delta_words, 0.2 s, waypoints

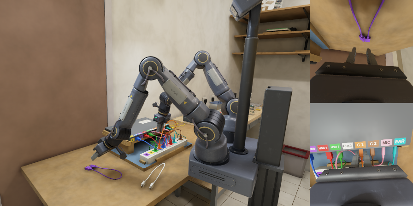R 37 432 1186, -17 97 16, 69 0 73, 12. L -280 470 904, -62 71 35, -49 1 -87, 32. Base. Camera 543, 0 21 98, 100 -2 0

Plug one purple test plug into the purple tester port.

R left 8 up 1 away 7 tipaway 1 tipleft 1 close 12 L left 1 tipaway 0 close 20 B500500500
